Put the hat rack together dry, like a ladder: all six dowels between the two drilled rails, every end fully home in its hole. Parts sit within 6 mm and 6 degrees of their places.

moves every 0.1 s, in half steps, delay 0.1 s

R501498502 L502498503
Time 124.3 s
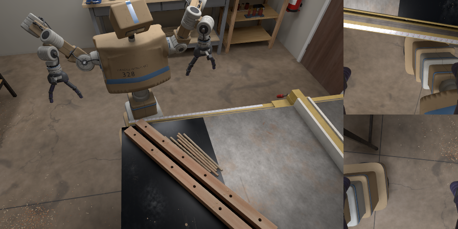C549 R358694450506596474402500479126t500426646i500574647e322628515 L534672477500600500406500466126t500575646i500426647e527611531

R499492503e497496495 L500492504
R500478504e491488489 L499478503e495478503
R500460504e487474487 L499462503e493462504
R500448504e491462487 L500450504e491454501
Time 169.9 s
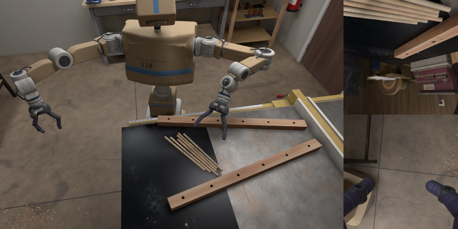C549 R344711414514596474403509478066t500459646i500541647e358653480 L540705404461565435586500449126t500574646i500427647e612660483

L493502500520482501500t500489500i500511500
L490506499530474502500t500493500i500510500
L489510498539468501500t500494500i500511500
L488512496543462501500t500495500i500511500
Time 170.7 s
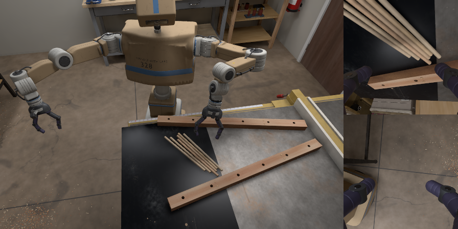C549 R344711414514596474403509478066t500459646i500541647e358653480 L537711402482589458598516492082t500553646i500454646e593647463

L509542466532450494500t500492497i500512487e399476451
L517552460527448494500t500492494i500511491e399496453
L522562457523450495500t500492491i500511496e400522455
L526566459520452494500t500489488i500506499
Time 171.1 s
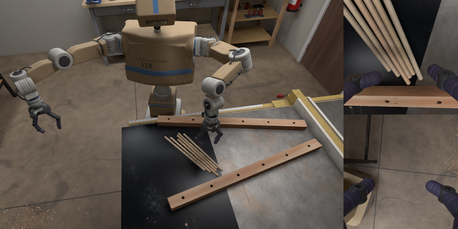C549 R344711413514596474403509478066t500459646i500541647e358653480 L539722394499598480593508536053t500541642i500471631e573641453

L524562468514458496500t500489490i500505500
L521552477511464498500t500491493i500505500
L516534488507478500500t500494497
L511520495503488501500t500495499
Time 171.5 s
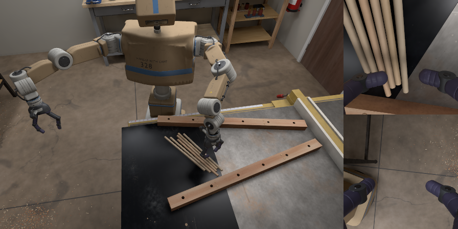C549 R344711413514596474403509478066t500459646i500541647e358653480 L543734388505599491580501559036t500529631i500477631e555651446

L507508503500494500500t500495500i500502500
L503500505i500501500
L503498505t500495499i500506498
Lt500497500i500501500
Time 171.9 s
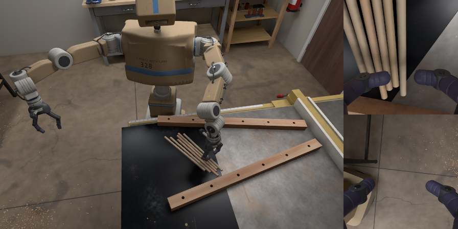C549 R344711414514596474403509478066t500459646i500541647e358653480 L544736387506600493577500564026t500523630i500480631e551654445

L503500505t500497499i500506498
L505508508t500499501i500497501
L506516510
L510528512
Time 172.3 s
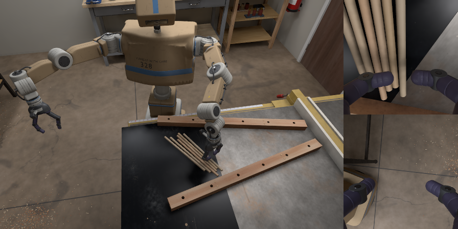C549 R344711414514596474403509478066t500459646i500541647e358653480 L544737387506600493577500564019t500520629i500484629e551655445

L510536512500502500500
L509532511
L506524510
L508512512
